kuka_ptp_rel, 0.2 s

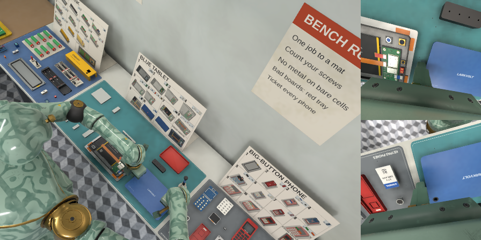R joints 89 74 -107 111 99 -79 64, 405 -382 16, 0 0 -100, 1 100 0, 0. L joints 77 -14 -93 69 101 -102 -64, 405 -143 16, 0 0 -100, -1 -100 0, 0. Torso joints 296. Base. Camera 57 -499 1282, 48 27 -84, 68 -72 15

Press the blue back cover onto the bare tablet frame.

R: PTP_REL {A1 -0.10, A2 -0.43, A3 0.01, A4 0.18, A5 -0.20, A6 -0.03, A7 0.67}
R: GRIP(0.2)
L: PTP_REL {A1 -0.01, A2 -0.49, A3 0.07, A4 -0.66, A5 0.01, A6 -0.01, A7 -0.19}
